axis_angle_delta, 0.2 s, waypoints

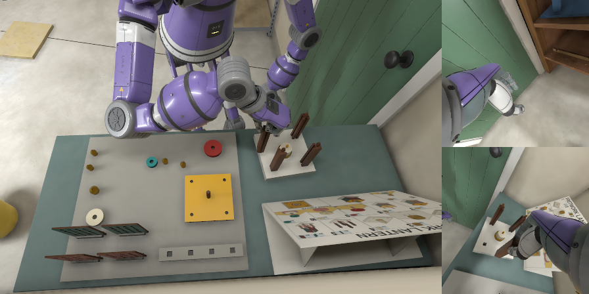R 420 -21 996, 0 -1 -100, 51 86 -1, 7, tips 15 30 124, 16 60 125, 7 45 63, -10 43 55. L 168 302 471, -5 -6 -100, -64 -77 8, 40, tips 15 -19 124, 21 -74 125, 4 -74 125, -12 -75 122. Base. Camera 682 -299 1572, -41 22 -89, 43 90 2

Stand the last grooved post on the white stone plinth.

right position: -2.2 2.8 -0.6; rotation: 0.03 0.04 1.00 9.0; gripper: 0.0; thumb: 0.2 1.3 -0.3; index: 0.2 -1.2 -0.4; middle: 0.0 -0.1 0.1; ring: 0.0 0.0 0.0
left position: 0.0 0.0 0.1; rotation: -0.12 -0.23 -0.96 0.5; gripper: 4.0; thumb: 0.0 0.0 0.0; middle: 0.0 0.0 0.0; ring: 0.0 0.0 0.0
base: -0.1 0.0 -0.1
